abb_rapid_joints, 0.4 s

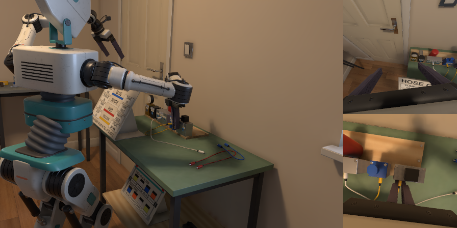R joints 63 66 -65 102 -107 89 -112, 471 -386 53, 11 -7 -99, -57 -82 0, 11. L joints 131 29 -103 91 -81 70 -134, 575 75 381, 58 -18 -80, -30 -95 0, 128. Torso joints 293. Base. Camera -954 -973 551, 88 38 -27, 41 -91 5
T_ROB_R: MoveAbsJ [63.5,65.8,-65.3,101.9,-107.2,89.4,-111.8], vmax, fine, tool0;
T_ROB_R: g_MoveTo 10.6;
T_ROB_L: MoveAbsJ [130.8,28.6,-102.8,91.1,-80.7,70.2,-133.7], vmax, fine, tool0;
T_ROB_L: g_MoveTo 128.0;
Set_torso [293.3];
Set_base [0.0,0.0,0.0];

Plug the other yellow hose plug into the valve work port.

T_ROB_R: MoveAbsJ [63.4,65.8,-65.3,101.7,-106.7,89.7,-112.1], vmax, fine, tool0;
T_ROB_R: g_MoveTo 26.6;
Set_base [-0.2,0.1,0.0];
